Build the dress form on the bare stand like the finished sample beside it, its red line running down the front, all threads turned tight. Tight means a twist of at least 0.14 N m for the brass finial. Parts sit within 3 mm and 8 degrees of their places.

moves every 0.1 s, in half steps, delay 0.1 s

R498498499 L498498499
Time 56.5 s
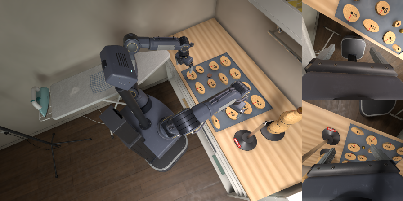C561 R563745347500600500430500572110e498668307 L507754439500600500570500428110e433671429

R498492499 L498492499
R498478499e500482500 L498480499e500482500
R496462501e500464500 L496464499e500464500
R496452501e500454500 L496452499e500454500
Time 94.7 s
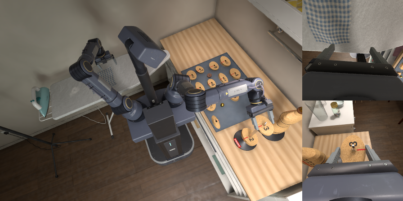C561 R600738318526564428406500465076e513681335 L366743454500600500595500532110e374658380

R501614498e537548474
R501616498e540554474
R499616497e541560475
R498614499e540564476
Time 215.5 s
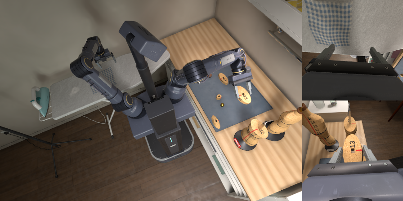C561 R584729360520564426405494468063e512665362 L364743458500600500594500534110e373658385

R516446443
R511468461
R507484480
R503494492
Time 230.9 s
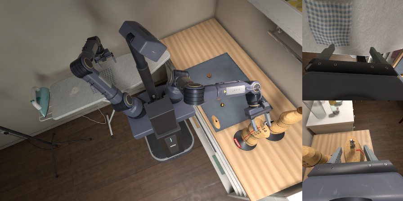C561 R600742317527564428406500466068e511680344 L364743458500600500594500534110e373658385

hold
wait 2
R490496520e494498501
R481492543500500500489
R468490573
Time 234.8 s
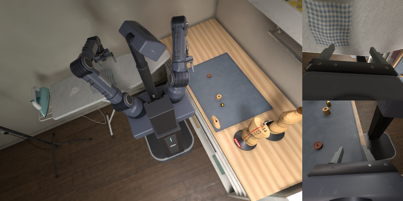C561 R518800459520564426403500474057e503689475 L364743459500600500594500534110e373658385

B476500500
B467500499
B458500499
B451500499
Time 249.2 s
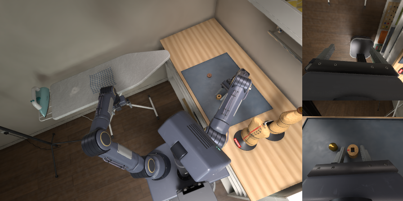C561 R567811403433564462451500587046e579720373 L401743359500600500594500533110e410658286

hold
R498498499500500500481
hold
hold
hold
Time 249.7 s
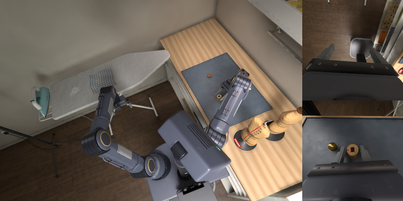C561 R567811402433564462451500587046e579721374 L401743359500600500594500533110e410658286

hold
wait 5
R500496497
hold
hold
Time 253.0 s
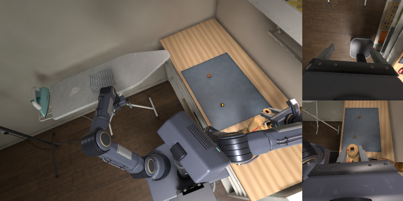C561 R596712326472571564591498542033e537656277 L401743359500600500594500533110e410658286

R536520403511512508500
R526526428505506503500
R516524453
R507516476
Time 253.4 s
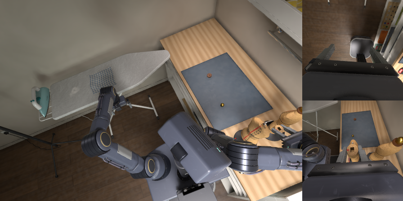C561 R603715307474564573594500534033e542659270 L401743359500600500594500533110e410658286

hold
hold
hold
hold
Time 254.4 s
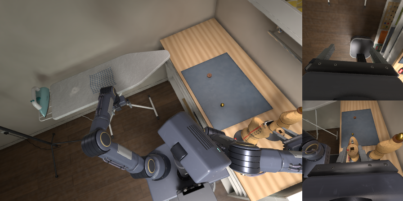C561 R604717306474564572594500534033e543660269 L401743359500600500594500533110e410658286

R483502542
R477508562
R474512569
R479518554
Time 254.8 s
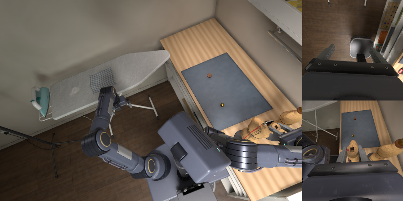C561 R601717314474565572594500534033e541658272 L401743359500600500594500533110e410658286

R489524529
R496526509
R499528502
R498528499
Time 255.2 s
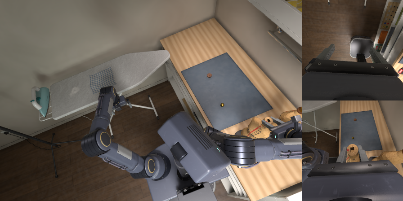C561 R598722322474564572594500534033e540657275 L401743359500600500594500533110e410658286

R501528498
R501530498
R501530498
R498528499
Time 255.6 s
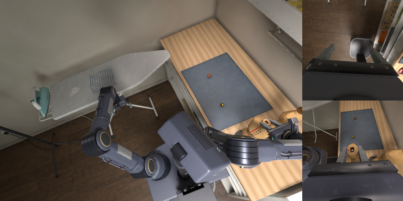C561 R598728322474564572594500534033e543658274 L401743359500600500594500533110e410658286

R498524499500500500513
R501514498
R501506498
hold
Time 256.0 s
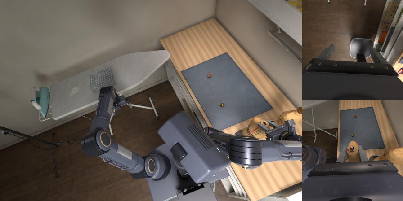C561 R598733322474564572594500534034e545658274 L401743359500600500594500533110e410658286

hold
hold
R506486485
R510474478
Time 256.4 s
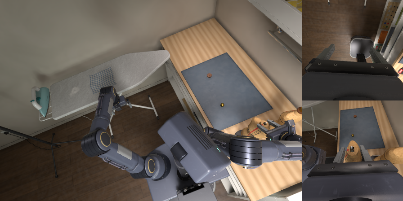C561 R598733321474564572594500534046e545658274 L401743359500600500594500533110e410658286

R504462512
R490460559497498500504e483490520
R480474598492498501500e484486530
R475494617486496500500e493488534
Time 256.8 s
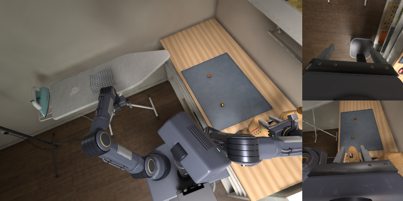C561 R598726327473565571594501535046e543657276 L401743359500600500594500533110e410658286

R470516623480494498500
R469528618474494499500
R470540616472492498500
R470546616472490495500
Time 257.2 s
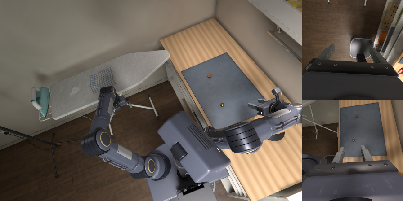C561 R592730353471576558592506538050e544655285 L401743359500600500594500533110e410658286

R474552611477490494500
R474558611482490495500
R474564611489488495500
R473566608496486495500
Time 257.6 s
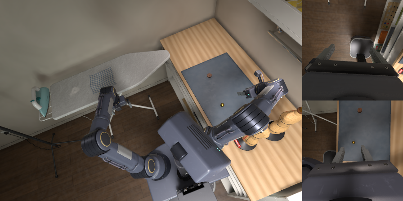C561 R586742377470586542589510544050e554654300 L401743359500600500594500533110e410658286

R474570604501484496500
R474574604505484496500
R474578604512482501500
R475578602515482503500
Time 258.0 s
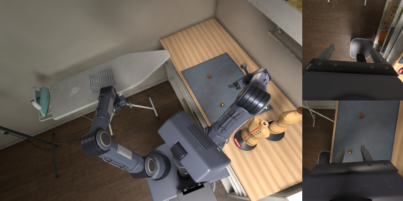C561 R580757399467586539584508554050e563659321 L401743359500600500594500533110e410658286

R476580598518480505500
R474580597520480509500
R473582598524480512500
R470582599526480516500
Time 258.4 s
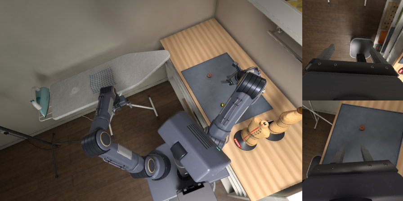C561 R574774420456578544574505567050e570671343 L401743359500600500594500533110e410658286

R471580597524482514500
R471578594521486512500
R471572590514490508500
R474562579509494504500
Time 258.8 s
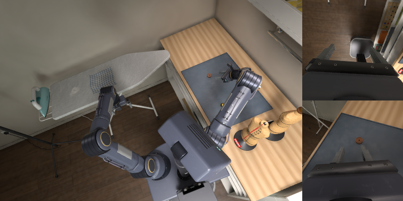C561 R568791441443566548566502576050e578693361 L401743359500600500594500533110e410658286

R479544561
R486530541
R493512520
R498502506
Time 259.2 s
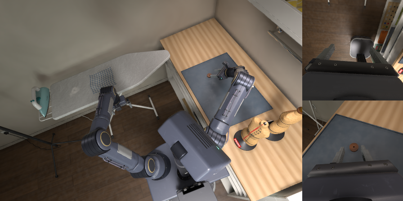C561 R564800453441564549564501577050e578708370 L401743359500600500594500533110e410658286

hold
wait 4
R500496497
hold
hold
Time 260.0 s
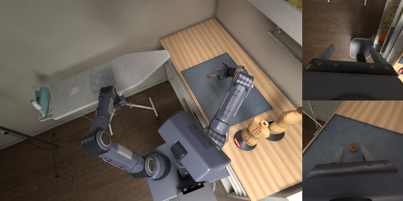C561 R564800453441564549564500577050e577709371 L401743359500600500594500533110e410658286

R498498496
hold
R494502501
R486512510
R476526517
R471538521
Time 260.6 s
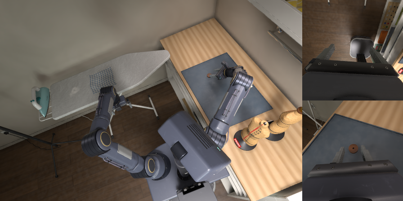C561 R562802455441564549564500577050e577710371 L401743359500600500594500533110e410658286

R474542516
R483538510
R491524503
hold
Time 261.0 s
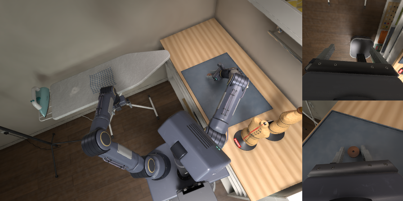C561 R558810458441564549564500577050e575717375 L401743359500600500594500533110e410658286

hold
hold
R501498498500500500480
hold
hold
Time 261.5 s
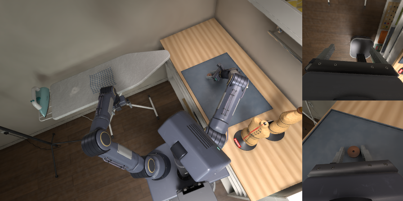C561 R558811458441564549564500577050e575718375 L401743359500600500594500533110e410658286

hold
hold
hold
hold
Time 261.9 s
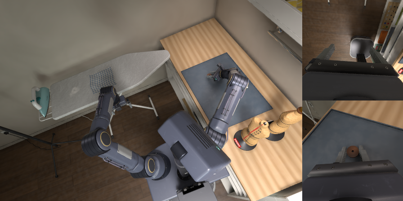C561 R558811458441564549564501577038e575719375 L401743359500600500594500533110e410658286

R500498497500500500492
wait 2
R498478496
R500456493
R504426481501496498500
R506410463503490495500
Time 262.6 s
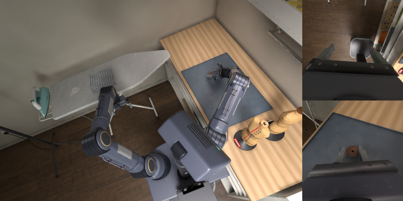C561 R558805457441564549564500577038e575715374 L401743359500600500594500533110e410658286

R512400440505478489500
R517402419507464480500
R521412407509448477500
R521422400510436475500
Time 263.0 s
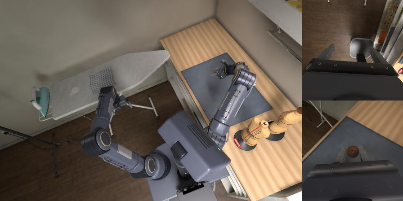C561 R561785444440569541548491587038e575696366 L401743359500600500594500533110e410658286

R524430395510428475500
R524434392509426477500
R526438389505426482500
R530436384503424485500
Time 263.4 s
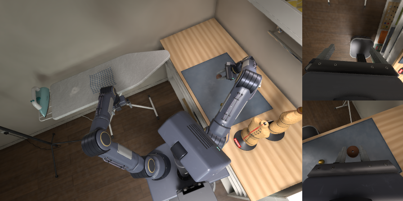C561 R566771423438577515498479598038e574683356 L401743359500600500594500533110e410658286

R533436379499422487500
R534436378494424488500
R535434376491424489500
R535436380489424488500
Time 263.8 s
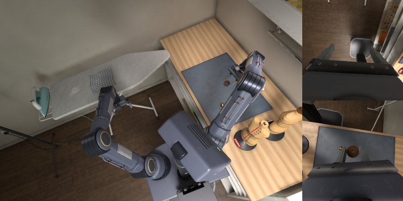C561 R573758398447583482446483583038e572675348 L401743359500600500594500533110e410658286

R536436381488422486500
R538438385486424488500
R538440393482426490500
R539440395480424491500
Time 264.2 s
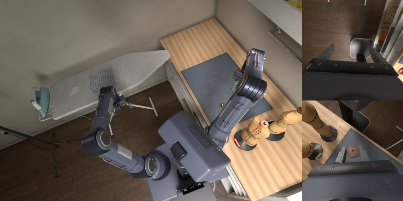C561 R580745374472584453410494544038e567667338 L401743359500600500594500533110e410658286

R537442401479426492500
R536442403476428493500
R538438397472434495500
R537436391471442497500
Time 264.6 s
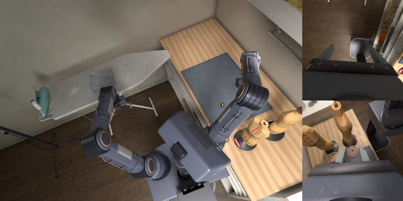C561 R588733354507575434400503493038e563660325 L401743359500600500594500533110e410658286

R532442395476458500500
R526450403483472500500
R518464425
R511478449496496499500
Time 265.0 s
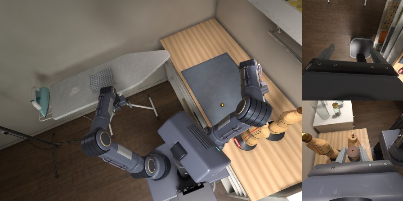C561 R594722333526565429406500466038e558656307 L401743359500600500594500533110e410658286

R504488473
hold
hold
R501500498
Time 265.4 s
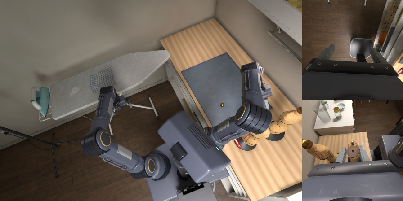C561 R595720329526564428406500466038e556655301 L401743359500600500594500533110e410658286

hold
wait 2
R504500483
R510500468
R514500456
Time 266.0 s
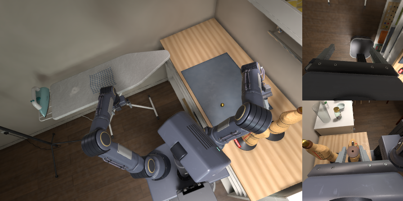C561 R596720328526564428406500466038e556655301 L401743359500600500594500533110e410658286

R514502456
R512506462
R509508472
R504506483
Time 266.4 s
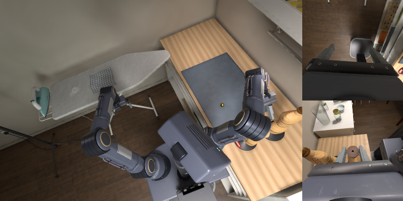C561 R598721319526564428406500466038e554655295 L401743359500600500594500533110e410658286

R502502494
hold
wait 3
R498502499
R498506499
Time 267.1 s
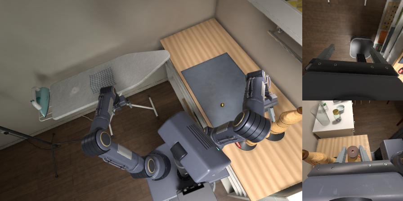C561 R599722318526564428406500466038e553655294 L401743359500600500594500533110e410658286

R500510500
R501512498
R500512497
R500510497
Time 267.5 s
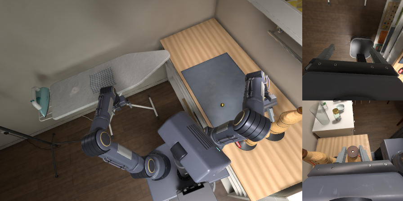C561 R599724318526564428406500466038e554655295 L401743359500600500594500533110e410658286

R500510497
R500510497
R500508497502500501512
R500504497
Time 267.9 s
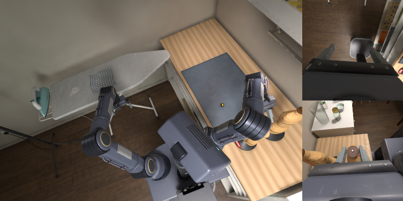C561 R599726318526564428406500466038e554655296 L401743359500600500594500533110e410658286

hold
hold
hold
hold
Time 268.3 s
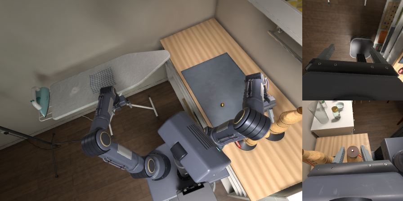C561 R599727318526564428406499466050e554655296 L401743359500600500594500533110e410658286

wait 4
R501500498
hold
hold
R500500497
hold
R499500502
R493502517
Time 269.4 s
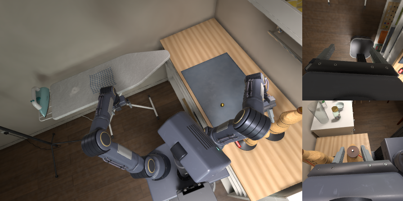C561 R599727318526565428406500466050e554655296 L401743359500600500594500533110e410658286

R486508537501500498488
R479520561502502497500
R473536581507506497500
R470556591521520490500
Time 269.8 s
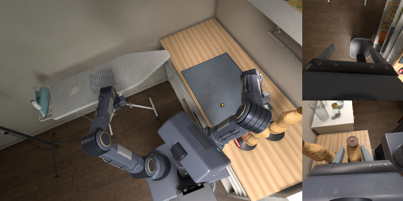C561 R596730328526565429406501467050e557655302 L401743359500600500594500533110e410658286

R472572593537536482500
R476580583546548479500
R477582574548552480500
R477588574549556483500
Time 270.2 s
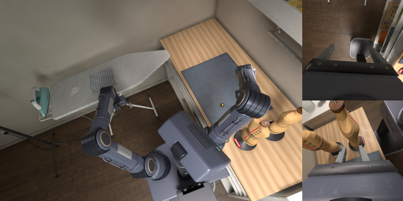C561 R590746347517579441402518495038e561657316 L401743359500600500594500533110e410658286

R476590573546558486500
R476596573547560489500
R476596573545562488500
R475592570541564490500
